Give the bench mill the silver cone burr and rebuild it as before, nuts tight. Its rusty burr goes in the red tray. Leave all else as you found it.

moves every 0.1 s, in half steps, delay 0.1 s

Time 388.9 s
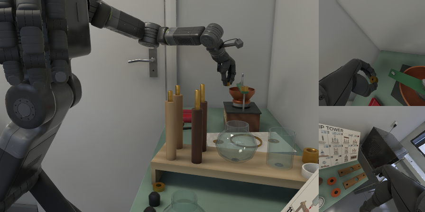C515 R472509320500600500537501407096t515488623i521606624m504606625r487607622l472604602e391483320 L571551528501600506440505421015t515467624i524437625m506437625r490457556l478458551e494505553

L533440449501456502500t501483494e562472411
L530450451500456500500m500509496
L524474462500458500500
L518500472500460500500
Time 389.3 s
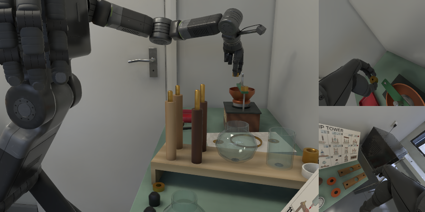C515 R472509320500600501537501407096t515488623i521606624m504606625r487607622l472604602e391483320 L577540518499600505465504407015t515467624i524437625m506437625r490457556l478458551e505500537

L511520486502468499500
L504524494502478499500
L499520503500488500500t501482493m500510496
L497512504
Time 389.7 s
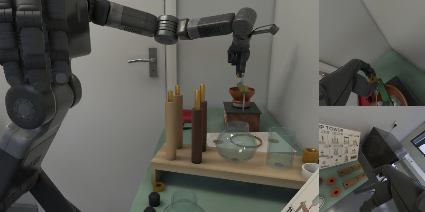C515 R472509319500600501537501407096t515488623i521606624m504606625r487607622l472604602e391483320 L579544515497600506484505402015t515467624i524437625m506437625r490457556l478458551e508501528

L499506503
Lt501480493i498510497
L499500503t502479492i498511496m500511495
Lt502478492
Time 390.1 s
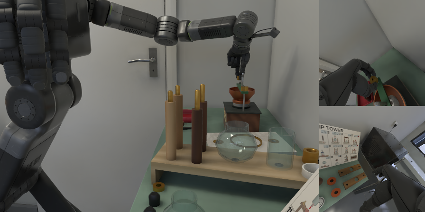C515 R472509320500600501537501407096t515488623i521606624m504606625r487607622l472604602e391483320 L579545515497600505485505401015t515467623i524438625m506437625r490457556l478458551e508501528

hold
hold
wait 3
L497498504
hold
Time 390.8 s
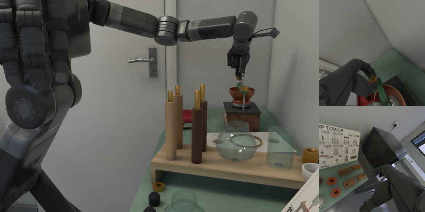C515 R472509319500600501537501407096t515488623i521606624m504606625r487607622l472604602e391483320 L578545515497600505484505401015t515467624i524438625m506437625r490457556l478458551e507501528

Lt502479493m500510496
hold
L499498503
hold
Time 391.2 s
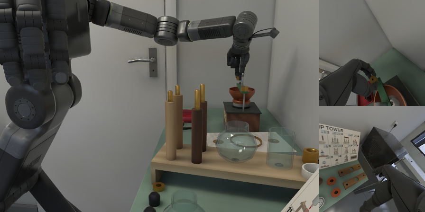C515 R472509320500600501537501407096t515488623i521606624m504606625r487607622l472604602e391483320 L578545516497600505484505401015t515468624i524438625m506437625r490457556l478458551e507501528

L499500503499500498500t502481493i498509497
L501502502m500509496
L501504502499500498500t501482493
L500504500499498498500
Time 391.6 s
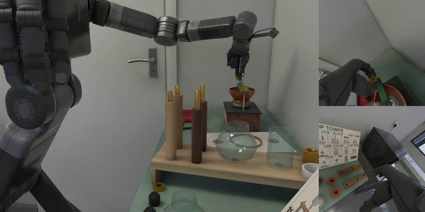C515 R472509320500600501537501407096t515488623i521606624m504606625r487607622l472604602e391483320 L578546516498600505484505401015t515468624i524438625m506437625r490457556l478458551e507502528

L498506501499486498500
L499506503499472498500t502480493
L499508503500462500500t502479492i498510496m500510496
L501508502500462500500t502478492
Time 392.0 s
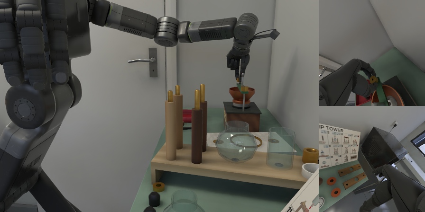C515 R472509320500600501537501407096t515488623i521606624m504606625r487607622l472604602e391483320 L579547516498600504496504400016t515468624i524438625m506437625r490457556l478458551e508501523

L501510502500462500500
L499508503500464500500i497511497m499511496
L499504503500474500500t502477491m499511495
hold
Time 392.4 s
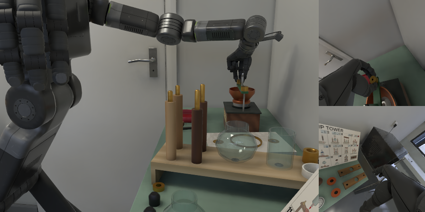C515 R472509319500600501537501407096t515488623i521606624m504606625r487607622l472604602e391483320 L579549515497600504520504402015t514467624i524438625m506437625r490457556l478458551e511498513

hold
Lt505478492i498511496
hold
L496502502500514500500t505479493m500511496
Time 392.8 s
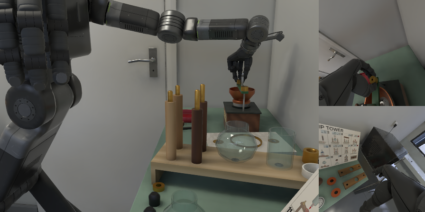C515 R472509320500600501537501407096t515488623i521606624m504606625r487607622l472604602e391483320 L579549515497600504523504403015t513468624i524438625m506437625r490457556l478458551e511498512

L496502502500540500500
L495502503500568500500t505480493i498510497e476534602
L495502504498594501500
L495502504498612501500
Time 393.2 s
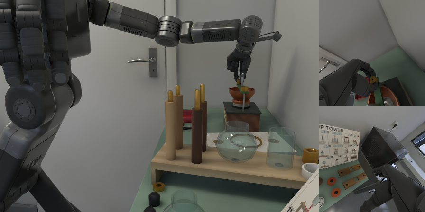C515 R472509319500600501537501407096t515488623i521606624m504606625r487607622l472604602e391483320 L579549515499600505486505401015t516468624i523438625m506437625r490457556l478458551e507503527

L495502504500622500500t502481493i498509496m500509496
L495502503500626500500i499509497m500508497e441496628
L495502503501628502500t500481494
L495502504501628502500t500479493i499510497
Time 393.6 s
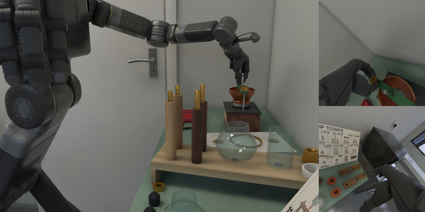C515 R472509320500600501537501407096t515488623i521606624m504606625r487607622l472604602e391483320 L578549516502600504420504441015t517468624i524438625m506438625r490457556l478458551e497503551

L495502504500626500500t500479492m500509496
L495502504500622500500e450470572
L495502504500608500500t500480493
L498502505500596500500
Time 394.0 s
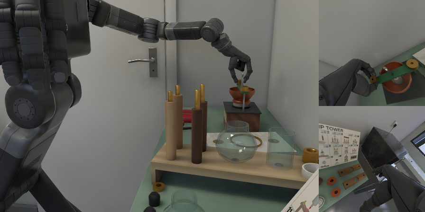C515 R472509320500600501537501407096t515488623i521606624m504606625r487607622l472604602e391483320 L578549516504600503401504514015t517467624i524437625m506437625r490457556l478458551e488498564

L498502505498588501500
L498502505498586501500
L498502505500586500500
L500502504500588500500
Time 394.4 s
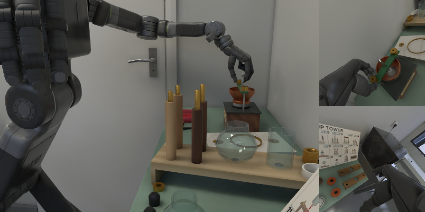C515 R472509320500600501537501407096t515488623i521606624m504606625r487607622l472604602e391483320 L578549516504600500423503564015t516467624i524437625m506437625r490457556l478458551e488498564

L500502504500594500500t499482493
L500502504500598500500
L500502504499592498500
L500502504499580498500t499484495i498509497m500508497
